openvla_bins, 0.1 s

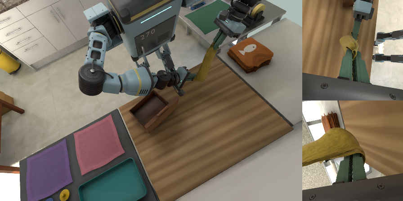R 230 -128 839, 87 -15 47, -27 65 71, 4. L 275 -237 681, -29 61 74, -38 -78 50, 4. Base. Camera 817, -19 -46 -87

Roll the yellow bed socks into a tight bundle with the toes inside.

128 128 128 128 128 128 1 128 128 128 128 128 128 4 128 128 128
